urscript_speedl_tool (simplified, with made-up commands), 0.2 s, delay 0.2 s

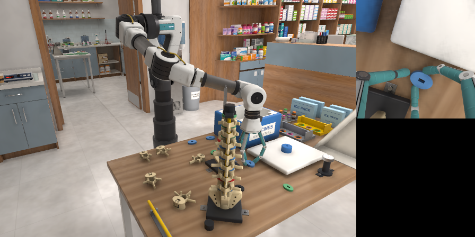R 286 555 900, 0 100 -1, 33 -1 -94, 31, tips 0 -19 198, 21 10 199, -21 10 199. Base. Camera 566, -1 36 93, 100 3 0

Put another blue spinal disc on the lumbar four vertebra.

speedl(in_tool([0.001, 0.000, -0.032, 0.00, 0.00, 0.00]), a=5)
rq_move(235)
set_thumb([0.000, 0.000, 0.000])
set_index([0.000, 0.000, 0.000])
set_middle([0.000, 0.000, 0.000])
set_base([0.000, 0.000, 0.00])
